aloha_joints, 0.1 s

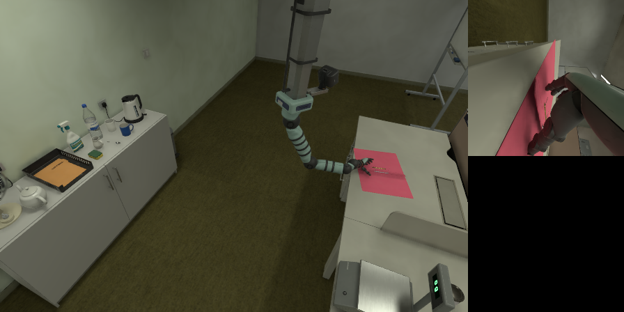R joints 41 24 76 -50 -31 -54, 605 -278 13, 65 -47 -59, 63 77 9, 96, tips 13 -12 123, 26 106 124, 5 106 125, -16 106 122, -40 102 103. Torso joints 161. Base. Camera -945 -1143 1386, 32 69 -65, 91 -42 0
[0.720, 0.412, 1.320, -0.880, -0.544, -0.945, 1.00, 0.013, -0.012, 0.123, 0.026, 0.106, 0.124, 0.005, 0.106, 0.125, -0.016, 0.106, 0.122, -0.040, 0.102, 0.103, 0.161, 0.000, 0.000, 0.000]

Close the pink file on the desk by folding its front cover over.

[0.641, 0.244, 1.561, -0.745, -0.623, -0.901, 1.00, 0.017, -0.012, 0.123, 0.026, 0.105, 0.124, 0.005, 0.106, 0.125, -0.016, 0.106, 0.122, -0.040, 0.102, 0.103, 0.161, 0.000, 0.000, 0.000]
